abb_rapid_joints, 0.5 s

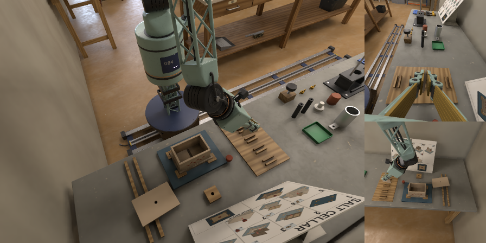R joints 10 48 105 -120 -49 36, 807 83 925, 7 65 -75, 99 -11 0, 7. Torso joints 155. Camera 1120 -336 1575, -57 21 -79, 43 90 -7
MoveAbsJ [10.4,48.4,105.2,-119.9,-49.2,36.1], vmax, fine, tool0;
g_MoveTo 6.6;
Set_torso [155.0];

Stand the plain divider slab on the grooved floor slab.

MoveAbsJ [15.3,43.7,116.2,-100.8,-40.4,30.8], vmax, fine, tool0;
g_MoveTo 0.0;
